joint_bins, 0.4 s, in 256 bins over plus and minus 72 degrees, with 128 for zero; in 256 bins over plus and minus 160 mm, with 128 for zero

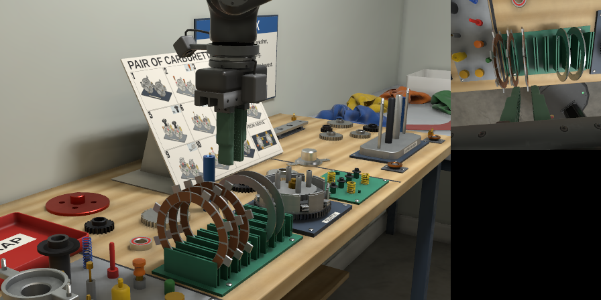R joints 7 40 72 1 67 33, 601 -132 176, 0 2 -100, -66 -75 -2, 16. Torso joints 499. Base. Camera 713 662 394, -12 -96 -26, -99 13 1

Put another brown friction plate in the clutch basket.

127 129 128 127 127 129 37 128 128 128 128
